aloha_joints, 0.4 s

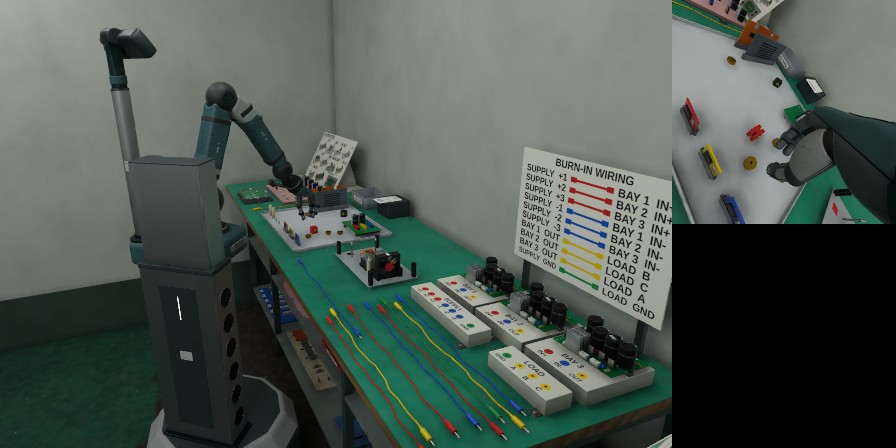R joints 31 10 138 -5 -5, 434 -209 905, -2 -4 -100, 89 -45 0, 23, tips 15 28 124, 21 66 126, 4 66 126. Torso joints 581. Base. Camera -1328 -917 1527, 90 30 -33, 31 -95 -3
[0.537, 0.169, 2.408, -0.083, -0.082, 0.24, 0.015, 0.028, 0.124, 0.021, 0.066, 0.126, 0.004, 0.066, 0.126, 0.581, 0.000, 0.000, 0.000]

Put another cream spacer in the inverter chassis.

[0.292, 0.246, 2.299, -0.056, -0.045, 0.25, 0.015, 0.027, 0.125, 0.021, 0.066, 0.126, 0.004, 0.066, 0.126, 0.581, 0.000, 0.000, 0.000]
